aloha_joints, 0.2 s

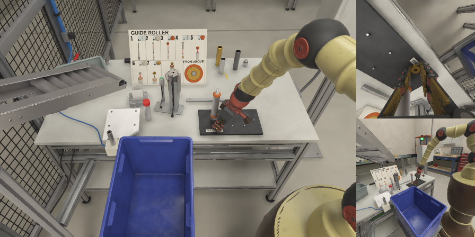R joints 17 21 60 71 38 17 -70, 629 -129 42, 28 10 -95, -30 95 2, 24. Torso joints 242. Base. Camera 94 448 976, 55 -36 -75, -56 -83 -1
[0.296, 0.374, 1.042, 1.237, 0.663, 0.301, -1.219, 0.18, 0.242, 0.000, 0.000, 0.000]

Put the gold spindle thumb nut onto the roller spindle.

[0.300, 0.310, 1.033, 1.269, 0.629, 0.352, -1.264, 0.00, 0.242, 0.000, 0.000, 0.000]
